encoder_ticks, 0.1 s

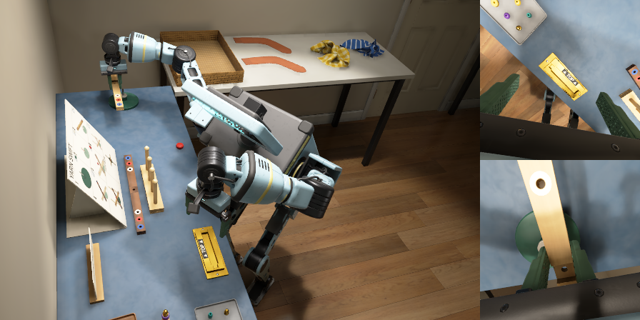R joints 98 129 -63 77 107 -97 -102, 125 -768 105, -1 0 -100, 83 -56 -1, 30. L joints 164 19 -95 67 120 -110 51, 557 130 265, 0 0 -100, 0 -100 0, 110. Torso joints 227. Base. Camera 1160 573 1147, -65 -39 -65, -60 79 12
3164,3518,1328,2929,3262,945,882,30,3918,2269,966,2805,3410,798,2627,110,227,0,0,2048

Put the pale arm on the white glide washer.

3190,3561,1302,2994,3268,954,898,0,3917,2268,966,2804,3410,798,2627,110,227,0,0,2048
